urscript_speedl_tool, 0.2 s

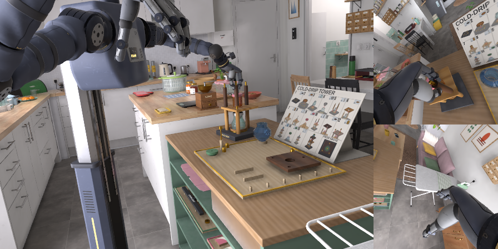R -60 -3 524, 0 100 0, 97 0 -25, 96, tips 15 -12 123, 21 106 124, 4 106 125, -13 107 122, -28 104 102. L 241 213 1583, 3 100 2, -83 3 -56, 14, tips 15 -31 124, 24 -60 125, 7 -61 125, -10 -43 56, -22 -41 51. Base. Camera 496, -2 24 97, 100 9 0

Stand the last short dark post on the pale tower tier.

speedl(in_tool([0.000, 0.000, 0.000, 0.00, 0.00, 0.00]), a=5) # right
rq_move(0) # right
set_thumb([0.000, 0.000, 0.000]) # right
set_index([0.000, 0.000, 0.000]) # right
set_middle([0.000, 0.000, 0.000]) # right
set_ring([0.000, 0.000, 0.000]) # right
set_little([0.000, 0.000, 0.000]) # right
speedl(in_tool([0.000, 0.000, 0.025, 0.00, 0.00, 0.00]), a=5) # left
rq_move(255) # left
set_thumb([0.000, 0.000, 0.000]) # left
set_index([0.000, 0.000, 0.000]) # left
set_middle([0.000, 0.000, 0.000]) # left
set_ring([0.000, 0.000, 0.000]) # left
set_little([0.000, 0.000, 0.000]) # left
set_base([0.000, 0.000, 0.00])
